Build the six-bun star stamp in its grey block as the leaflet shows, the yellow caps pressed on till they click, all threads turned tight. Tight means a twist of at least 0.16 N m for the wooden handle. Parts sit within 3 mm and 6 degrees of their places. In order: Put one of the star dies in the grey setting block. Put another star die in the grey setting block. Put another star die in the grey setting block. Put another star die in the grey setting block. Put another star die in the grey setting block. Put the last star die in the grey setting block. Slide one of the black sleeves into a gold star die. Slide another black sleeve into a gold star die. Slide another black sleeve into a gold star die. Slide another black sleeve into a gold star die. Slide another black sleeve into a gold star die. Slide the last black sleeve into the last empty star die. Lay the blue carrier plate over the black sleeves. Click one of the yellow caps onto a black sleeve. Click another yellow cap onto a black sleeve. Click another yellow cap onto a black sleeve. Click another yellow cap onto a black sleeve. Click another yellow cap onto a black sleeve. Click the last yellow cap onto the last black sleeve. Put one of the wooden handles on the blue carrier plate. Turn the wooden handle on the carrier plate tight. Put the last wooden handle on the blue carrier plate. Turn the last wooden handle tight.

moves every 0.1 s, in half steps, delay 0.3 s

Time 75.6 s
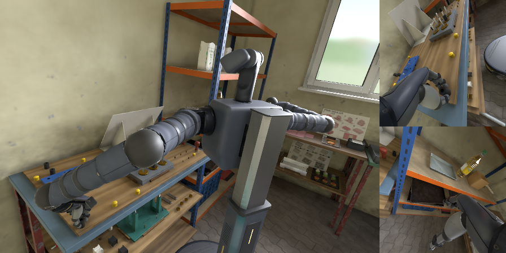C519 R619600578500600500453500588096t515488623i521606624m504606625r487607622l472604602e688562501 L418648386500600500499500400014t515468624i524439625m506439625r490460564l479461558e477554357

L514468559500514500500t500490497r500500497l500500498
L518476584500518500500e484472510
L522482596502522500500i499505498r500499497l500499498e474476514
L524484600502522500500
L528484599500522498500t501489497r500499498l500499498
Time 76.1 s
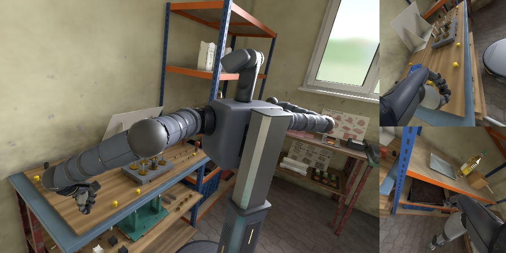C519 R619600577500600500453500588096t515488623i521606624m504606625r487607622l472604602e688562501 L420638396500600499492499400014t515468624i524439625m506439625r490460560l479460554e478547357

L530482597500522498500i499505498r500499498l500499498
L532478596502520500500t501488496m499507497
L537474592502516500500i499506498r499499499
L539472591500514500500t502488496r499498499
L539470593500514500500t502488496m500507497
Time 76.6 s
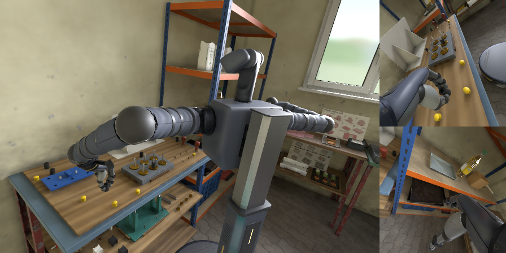C519 R619600578500600500453500588096t515488623i521606624m504606625r487607622l472604602e688562501 L427633423501600499472500404014t515468624i524439625m506439625r490459557l478459551e470542362

L537472592502514500500t502487496
L535476594502514498500
L532480596500514498500e441500546
L532482596500514500500
L532486598502514500500
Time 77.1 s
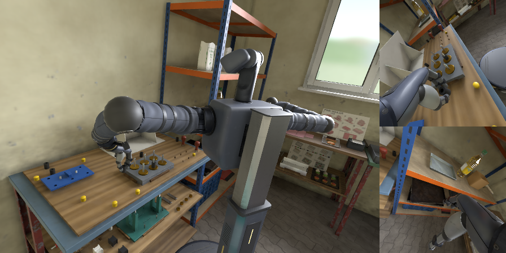C519 R619600578500600500453500588096t515488623i521606624m504606625r487607622l472604602e688562501 L437627445500600500460500408013t515468624i524439625m506439625r490457556l478458551e461538368

L530488599502512500500t501487496i499507498
L528492597500512500500t501486496
L527496593500512500500
L522504582502512500500t501485496i498508498m500508497
L518510567502510500500
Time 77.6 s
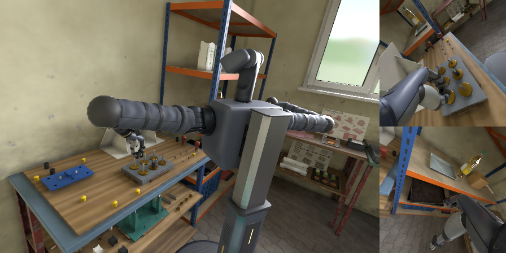C519 R619600578500600500453500588096t515488623i521606624m504606625r487607622l472604602e688562501 L446622475500600499447500415013t515468624i524439625m506439625r490457556l478458551e444542382

L512514544
L507518523502502500500
L503512508
hold
hold
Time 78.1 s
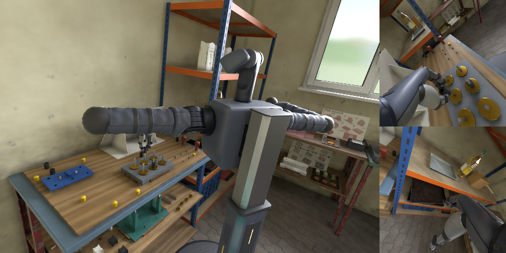C519 R619600578500600500453500588096t515488623i521606624m504606625r487607622l472604602e688562501 L451624493501600500441500420013t515467624i524439625m506439625r490457556l478458551e431555398

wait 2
L500502500
L498504500
L498508498
L500510498
L500510500
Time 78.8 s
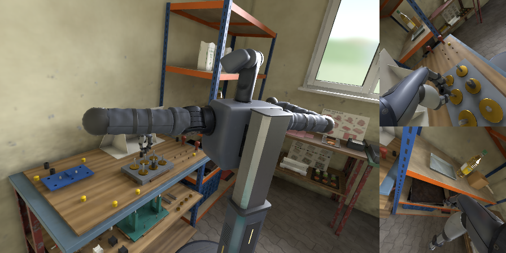C519 R619600578500600500453500588096t515488623i521606624m504606625r487607622l472604602e688562501 L451626493500600500440501420013t515467624i524439625m506439625r490457556l478458551e431556400

L500510500
L500512500
L500512500
L500510500
L500510500
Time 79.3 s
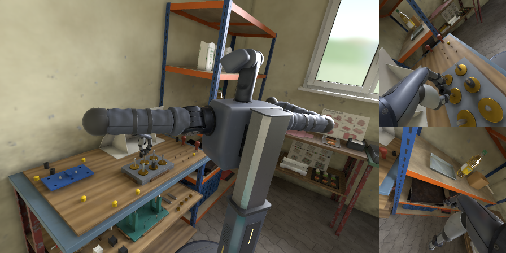C519 R619600578500600500453500588096t515488623i521606624m504606625r487607622l472604602e688562501 L451628493500600500440501420013t515467624i524439625m506439625r490457556l478458551e431557400

L500512500
L500512500
L500510500
L500510500
L500510500
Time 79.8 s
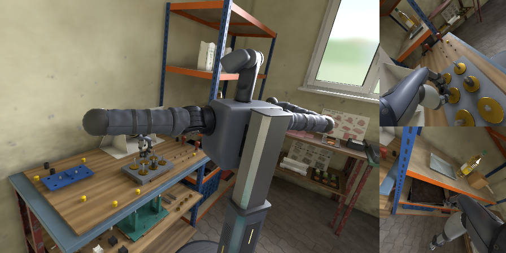C519 R619600578500600500453500588096t515488623i521606624m504606625r487607622l472604602e688562501 L451631493501600500440501420013t515467624i524439625m506439625r490457556l478458551e430558401

L500510500
L500512500
L500512500t503485495
L500510498
L500510498
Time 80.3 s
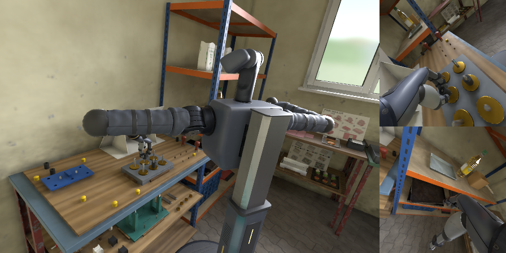C519 R619600578500600500453500588096t515488623i521606624m504606625r487607622l472604602e688562501 L451634493500600500440501420013t515467624i524439625m506439625r490457556l478458551e430558402

L500512500
L500512500
L500510500t501492498i499504499m500504499
L500510500t499500500i500501500m500500501
L500508500t500502500i500499500m500499500
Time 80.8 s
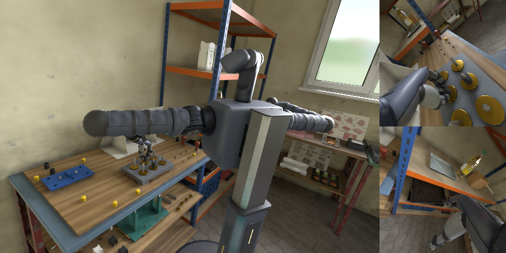C519 R619600578500600500453500588096t515488623i521606624m504606625r487607622l472604602e688562501 L451638493501600500440501420013t515467624i524439625m506439625r490457556l478458551e430559402

Lt500503500i500497500m500498500
Lt500503500i500496500m500496499
Lt500505500i500494500m500494500r500501502l500501501
Lt500504500r501504503l501503503
Lr500501505l501502505
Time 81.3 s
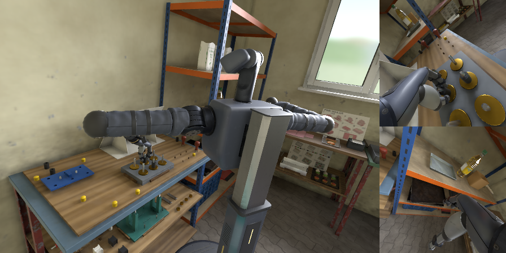C519 R619600578500600500453500588096t515488623i521606624m504606625r487607622l472604602e688562501 L451639493501600500440501420018t515470624i524437626m506437626r490457556l478458551e429560403

Lr500501504
L500492500r500499505l500500502
L500476500l500500502
L500460500r500500503
L500450500r500500502
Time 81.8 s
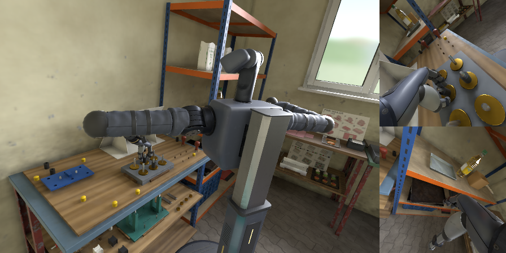C519 R619600578500600500453500588096t515488623i521606624m504606625r487607622l472604602e688562501 L451639493500600500440501420028t515475624i524432626m506432626r490459561l479461556e429560403

L496458512498496500500t500504500i500497500m500496500l500500502
L489476535498488500500r500501501
L479496560500480500500t500503500i500497500r500501501
L472508579500476500500l501500501
L469516586500474500500
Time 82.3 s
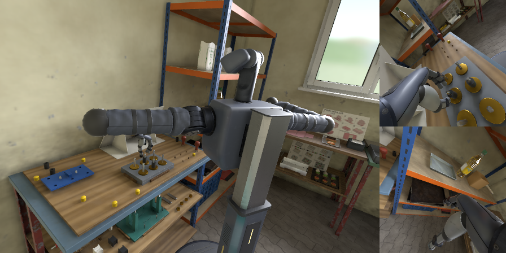C519 R619600577500600500453500588096t515488623i521606624m504606625r487607622l472604602e688562501 L450629495500600500442500418032t515477624i524430626m506430626r490459565l478461558e430558401

L469520586500474500500
L473526573500478502500e491536563
L480532556502482502500e495524548
L487534536502488502500
L494534515500494500500
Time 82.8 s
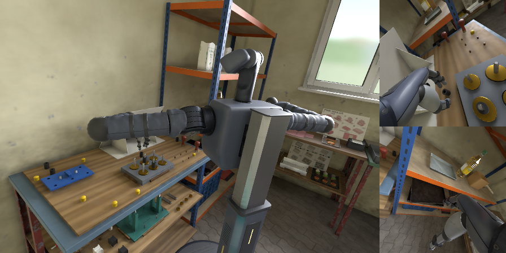C519 R619600578500600500453500588096t515488623i521606624m504606625r487607622l472604602e688562501 L442633516501600499462500408035t515478624i524428626m506428626r490460566l479461559e426569416

L497524504
hold
hold
hold
hold
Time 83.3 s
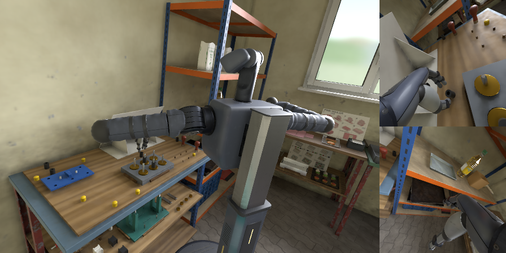C519 R619600578500600500453500588096t515488623i521606624m504606625r487607622l472604602e688562500 L440640523501600499469499405035t515478624i524428626m506428626r490460566l479461559e425574424

hold
L500520500
L500538500502498502500t500499500i500501500m500501500
L500540500t501495499i500503499m500503499
L500530500t500496500i500504500m500504500
L500518498t500496500i500505500m500505500
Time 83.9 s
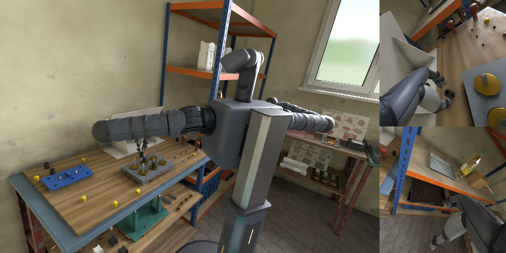C519 R619600578500600500453500588096t515488623i521606624m504606625r487607622l472604602e688562500 L440643523500600499469499405035t515478624i524428626m506428626r490460566l479461559e425575424

Lt500497500i500504500m500505500
L500500500t500497500i500505500m500505500
Lt500497500i500505500m500505500
Lt500497500i500505500m501505500
Lt500497500i500505500m501505500
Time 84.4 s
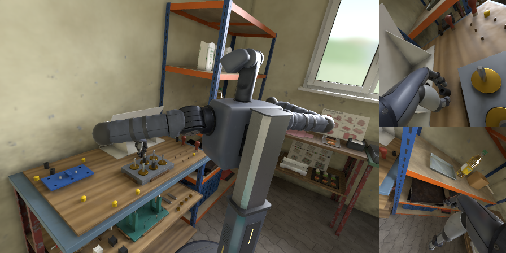C519 R619600578500600500453500588096t515488623i521606624m504606625r487607622l472604602e688562500 L440648523500600500470500405024t515473624i524434625m506434625r490460566l479461559e426577425

Lt500496500i500505500m500505500
Lt500498499i500502499m500501499
Lt501491498i499504499m499503498r500500498l500500499
Lt501484495i498506497m499506496r500500497l500500497
L500498500t501483495i498508497m499507497
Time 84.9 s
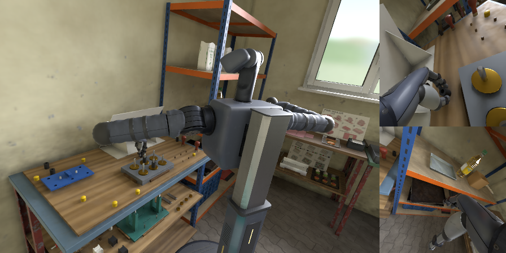C519 R619600578500600500453500588096t515488623i521606624m504606625r487607622l472604602e688562500 L440648523500600500470500405016t515471625i524440626m506440626r490460566l479461559e426577425

L502480500t501483495i498510497m500508497r500500497l501499497
L503460496500502500500t501484495r500500497
L509440481500506500500l501499498
L519430464500510500500r500500497l500500498
L532430444500514498500
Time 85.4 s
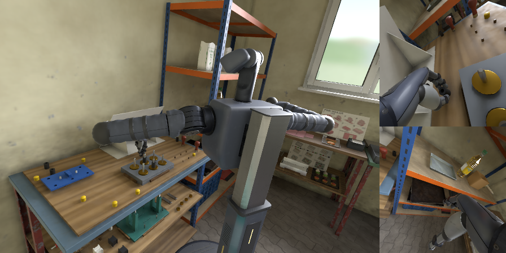C519 R619600578500600500453500588096t515488623i521606624m504606625r487607622l472604602e688562500 L440646523500600500469500405013t515469624i524439626m506441625r490460562l479460556e426577424

L543438429500516498500r500499497l500500498
L555446427498518500500
L568454435498520500500
L584468452500524498500r499499499l500499499
L594482463498528498500
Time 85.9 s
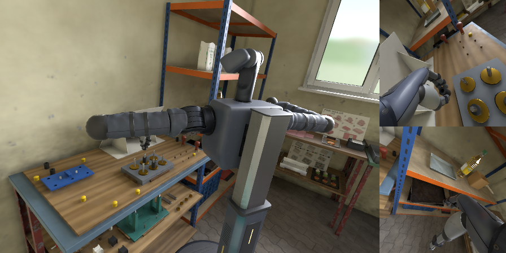C519 R619600578500600500453500588096t515488623i521606624m504606625r487607622l472604602e688562500 L448628510500600501459500409013t515469624i523440626m506441625r491460558l479460553e426567413

L587494474498530500500
L571504482498526500500r500499499l500499499
L546514489500518498500
L525520492500510498500
L511514496
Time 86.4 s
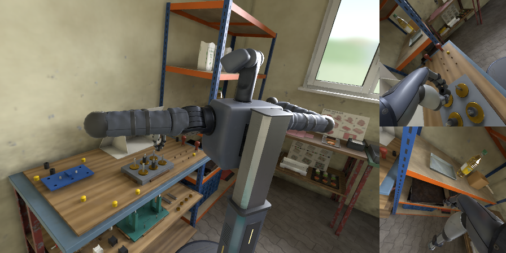C519 R619600578500600500453500588096t515488623i521606624m504606625r487607622l472604602e688562500 L470622499499600500438500421013t515469624i523440626m506441625r490459557l478459552e428562407

hold
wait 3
L500502500
L502504502
L502508502
L500510500
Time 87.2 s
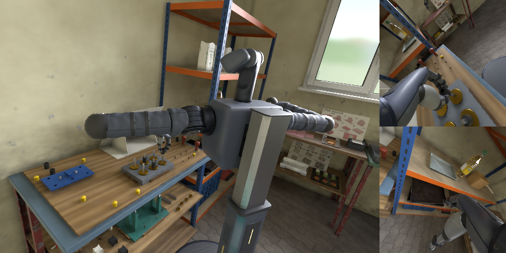C519 R619600578500600500453500588096t515488623i521606624m504606625r487607622l472604602e688562500 L476625497500600500433500426013t515469624i523440626m506441625r490458556l478458551e427564409

L500510500
L500510500
L500510498
L500510498
L500510500
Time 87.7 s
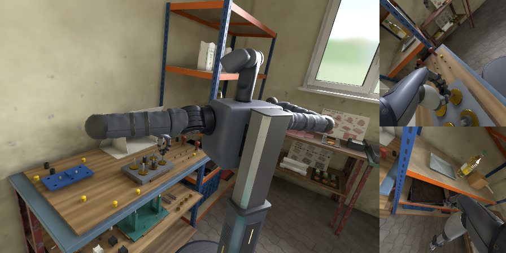C519 R619600578500600500453500588096t515488623i521606624m504606625r487607622l472604602e688562500 L476627498500600500433500426013t515469624i523440626m506441625r490458556l478458551e427565410

L500510500
L500510500
L500510500
L500510500
L500510500
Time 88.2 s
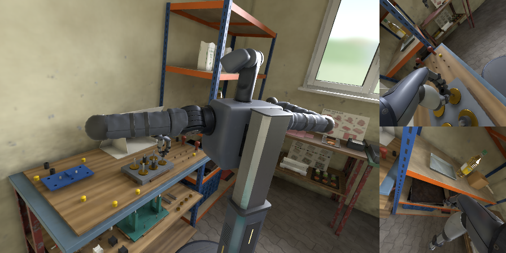C519 R619600578500600500453500588096t515488623i521606624m504606625r487607622l472604602e688562500 L476630497500600500433500425013t515469624i523440626m506441625r490458556l478458551e427566410

L500510500i499510496m500506498r500499499
L500510500
L500510500
L500510500
L500510500
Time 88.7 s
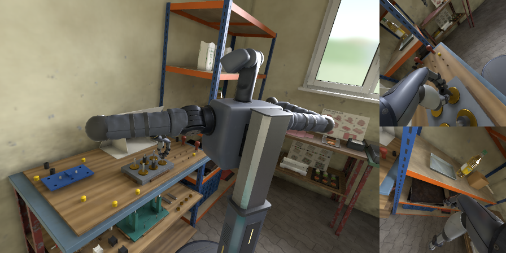C519 R619600578500600500453500588096t515488623i521606624m504606625r487607622l472604602e688562500 L476633497500600500433500426013t515469624i524440626m506441625r490458556l478458551e427567410

L500512500
L500512500
L500510500
L500508500
L500510500
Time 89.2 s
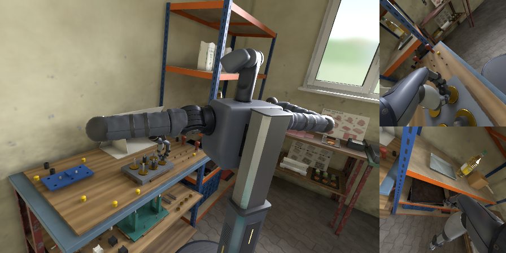C519 R619600578500600500453500588096t515488623i521606624m504606625r487607622l472604602e688562500 L476636498500600500433500426013t515469624i525440625m506441625r490457556l478458551e427568411

L500510500t501492498i499505499m500504499
L500510500t500499500i500500501m500501500
L500508498t500502500i500499500m500499500
Lt500503500i500497500m500497500
Lt500503499i500496499m500496499
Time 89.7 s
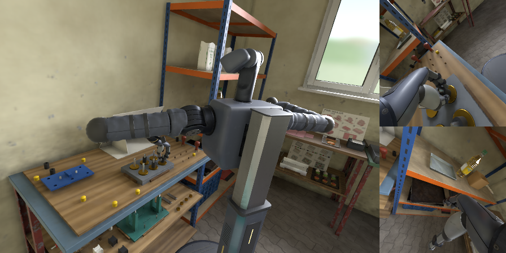C519 R619600578500600500453500588096t515488623i521606624m504606625r487607622l472604602e688562500 L476639498500600500433500425013t515469624i525440625m506441625r490457556l478458551e427569411

Lt500505500i500493500m500492500r500501502l500501501
Lt500503500i499495500r500502506l501503503
Lm500496500r500501504l500501504
L500486500r500503504l500501503
L500466502i500499500m500499500r500501505l500499504
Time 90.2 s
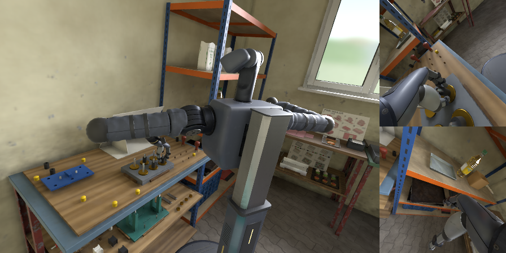C519 R619600578500600500453500588096t515488623i521606624m504606625r487607622l472604602e688562500 L476640497500600500433500426023t515473624i525435625m507436625r490457556l478458551e427569411

L501450504t500503501i500496500m500496500l501501504
L503440510l501501504
L505448535500496500500r500500502
L512466570500490500500r500500501e488532567
L514486595500484500500e488542593
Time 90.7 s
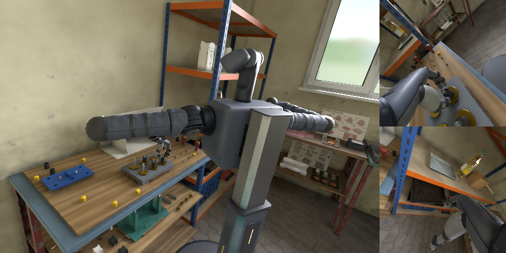C519 R619600578500600500453500588096t515488623i521606624m504606625r487607622l472604602e688562500 L476633498500600500433500425030t515476624i524431626m507430625r490460564l478460557e427567411

L513498605500482500500
L513506605500482500500
L511512603500480500500
L507518602502476500500
L505524602502474500500
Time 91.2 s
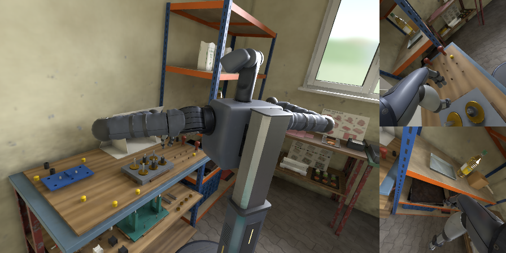C519 R619600578500600500453500588096t515488623i521606624m504606625r487607622l472604602e688562500 L478626517500600500441500419035t514478625i524428626m507428625r490460566l479461559e425575429

L507526602502472500500
L509526602502470502500
L511520603502468502500e540522589
L515516603502468500500e544514589
L519512602502468500500
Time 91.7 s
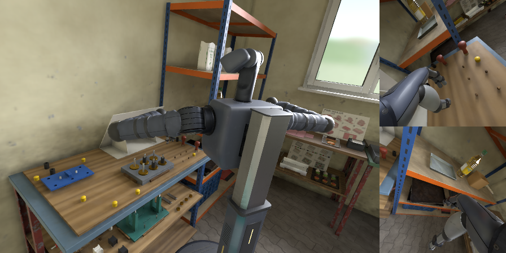C519 R619600578500600500453500588096t515488623i521606624m504606625r487607622l472604602e688562500 L481631545501600499461500408035t514478625i524428626m507428625r490460566l479461559e430586454

L523512602502470502500
L524510600502470502500
L524512599502470500500
L523514588502474500500
L520514574502478502500
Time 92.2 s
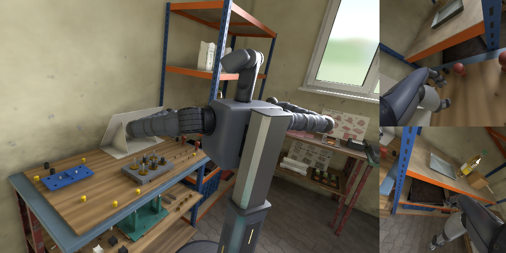C519 R619600578500600500453500588096t515488623i521606624m504606625r487607622l472604602e688562501 L485635573501600500489500401035t514478625i524428626m507428625r490460566l479461559e443590479

L513516552502484502500
L507518533502490500500
L502514516
hold
hold
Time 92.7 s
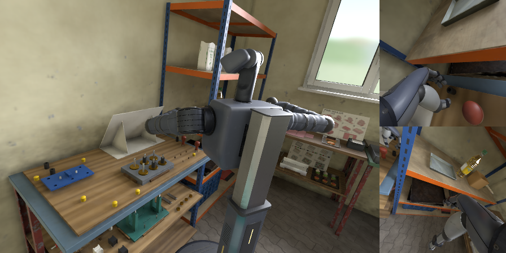C519 R619600578500600500453500588096t515488623i521606624m504606625r487607622l472604602e688562501 L491638595500600500511500401035t514478625i524428626m507428625r490460566l479461559e461590497

hold
hold
L500522498
L501540496t501497500i500501500
L500542498i500503500m500503500
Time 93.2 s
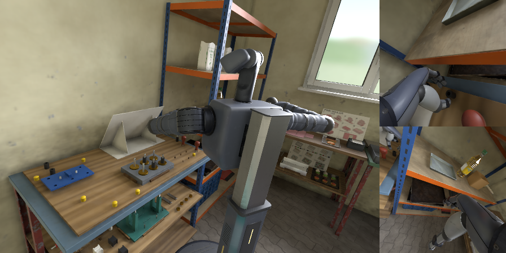C519 R619600578500600500453500588096t515488623i521606624m504606625r487607622l472604602e688562501 L491640597500600500513500401035t514478625i524428626m507428625r490460566l479461559e463591498

L498532500t500494500i500505500m500504500
L500520500498498500500t500493500i500506500m500505500
Lt500493500i500506500m500505500
L500498500t500494500i500506500m500505500
Lt500494500i500506500m500505500
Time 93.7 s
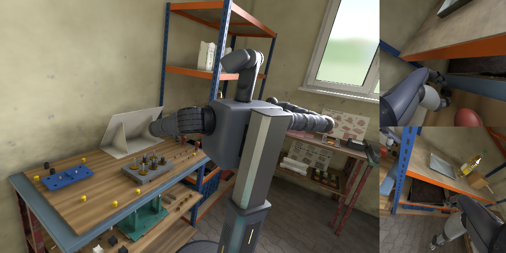C519 R619600578500600500453500588096t515488623i521606624m504606625r487607622l472604602e688562501 L491648597500600500513500401029t515475625i524431626m507430625r490460566l479461559e465594497

Lt500498500i500502500m500505500
Lt500499499m500506500
Lt500492498i499505499m500502499
Lt501485496i499508498m499503498r500499498l500500498
Lt501483495i499508497m499504497r500500497
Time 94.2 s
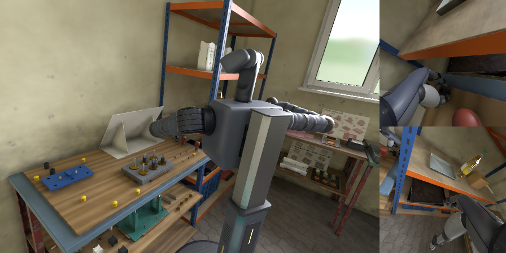C519 R619600578500600500453500588096t515488623i521606624m504606625r487607622l472604602e688562501 L491649597500600499514499401016t515468626i524437626m507437626r490460566l479461559e466595497

Li499508497l501500497
L500496500i498508497m500507497r500500497
L500480498r500500497l501499497e490486501
L499462496502502500500i498509497r500500497
L494460485t502485495r500500497l500500498
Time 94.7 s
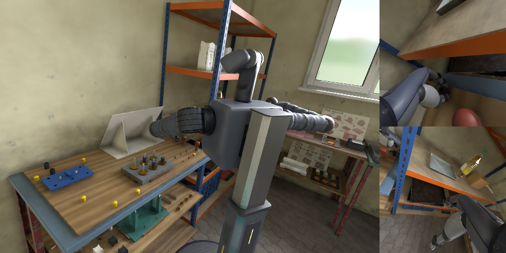C519 R619600578500600500453500588096t515488623i521606624m504606625r487607622l472604602e688562501 L491649597500600499514499401013t515466625i525439626m506437625r490460563l479461557e466595497

L488468470500504500500r500500497l500500498
L478484442500506500500l500500498
L468498414498510500500t502484495i498510497m500508497r499499498l500499498
L464500400498512500500t502483494
L464492398500514500500t502482494i498511497m500509497l500499499
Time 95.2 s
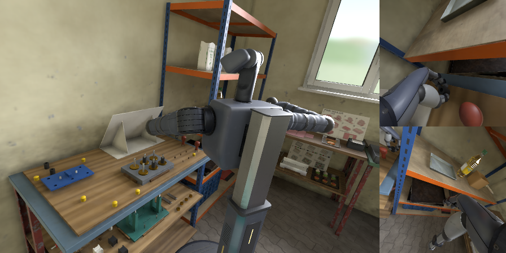C519 R619600578500600500453500588096t515488623i521606624m504606625r487607622l472604602e688562501 L490641593500600500512500401012t515466625i525439626m506437625r491460559l479460554e460592495

L468482398500514500500r500499499l500499499e432488413
L470472399498514500500e436476414
L470466401498512498500m500509496r500498499
L468464402498508498500
L466464402498504500500
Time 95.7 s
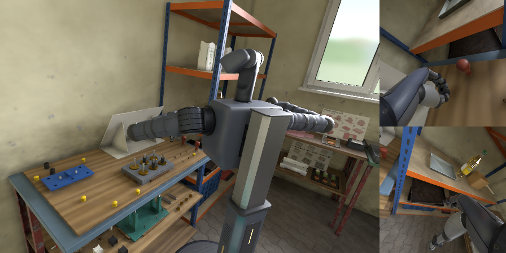C519 R619600578500600500453500588096t515488623i521606624m504606625r487607622l472604602e688562501 L481638568499600501501501400012t515466625i525439626m506438625r490459557l478459551e441593473

L466466402
L466470400
L464470400
L462474401
L464480404500498500500
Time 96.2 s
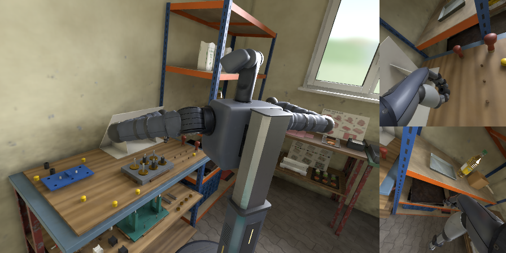C519 R619600578500600500453500588096t515488623i521606624m504606625r487607622l472604602e688562501 L474630544499600501495501400012t515466625i525440626m506438625r490457556l478459551e429585448

L468488414500496500500
L474496429498496498500
L481506453
L488514472
L496512487
